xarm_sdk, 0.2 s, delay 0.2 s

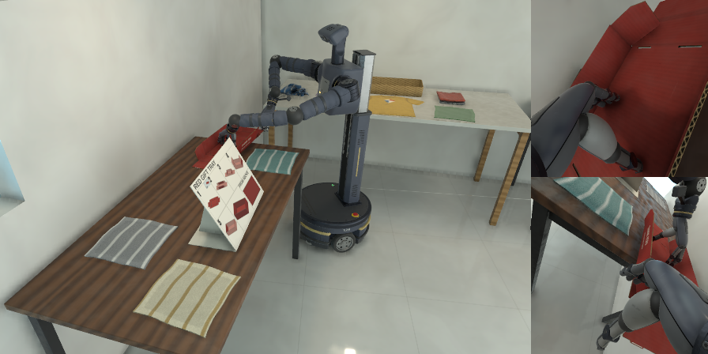R 420 -98 819, 5 7 -100, 58 81 9, 96, tips 15 -12 123, 21 106 124, 4 106 125, -13 107 122, -27 103 103. L 695 64 795, 2 -3 -100, -34 94 -3, 96, tips 15 13 123, 20 -102 125, 4 -107 125, -13 -107 121, -28 -104 102. Base. Camera 920 1997 1703, -19 -85 -50, -97 22 -1
right.set_servo_cartesian([420.1, -98.5, 818.8, 174.9, 0.1, 144.6])
right.set_gripper_position(850)
right.move_thumb(15.2, -12.1, 122.6)
right.move_index(21.3, 106.0, 124.1)
right.move_middle(3.6, 106.3, 125.0)
right.move_ring(-12.7, 106.7, 121.6)
right.move_little(-27.2, 103.5, 102.7)
left.set_servo_cartesian([695.1, 64.1, 794.9, -178.0, 0.3, -160.4])
left.set_gripper_position(850)
left.move_thumb(15.4, 12.5, 122.7)
left.move_index(20.5, -102.1, 125.3)
left.move_middle(4.2, -106.7, 125.4)
left.move_ring(-12.6, -106.9, 121.1)
left.move_little(-27.8, -104.4, 102.2)
base.move(0.0, 0.0, 0.0)

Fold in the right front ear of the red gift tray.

right.set_servo_cartesian([485.4, -108.1, 818.3, 174.9, 0.1, 144.5])
right.move_thumb(15.2, -12.0, 122.6)
right.move_index(21.4, 105.7, 124.2)
right.move_middle(4.3, 106.9, 125.2)
right.move_ring(-12.8, 106.8, 121.7)
right.move_little(-28.4, 104.6, 102.1)
left.set_servo_cartesian([695.0, 64.8, 788.3, -178.3, -0.1, -160.3])
left.set_gripper_position(766)
left.move_thumb(15.4, 5.5, 124.6)
left.move_index(20.6, -106.1, 123.3)
left.move_middle(3.7, -103.7, 126.3)
left.move_ring(-12.7, -106.7, 121.2)
left.move_little(-27.7, -104.4, 102.3)
